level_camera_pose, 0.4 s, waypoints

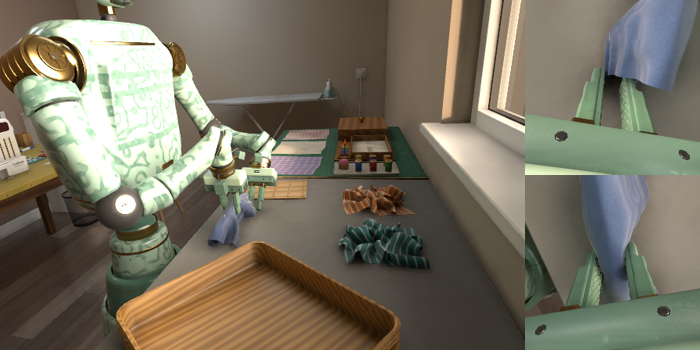R -121 403 892, 6 98 19, 95 0 -30, 24. L -60 436 974, -18 79 -59, -95 0 30, 17. Base. Camera 454, -3 33 95, 100 8 0
R470601473506598519595500470024 L485609494482579441405500530017 B500500500

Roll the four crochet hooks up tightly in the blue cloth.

R470601473506598519595500470022 L485609492481579441405499530017
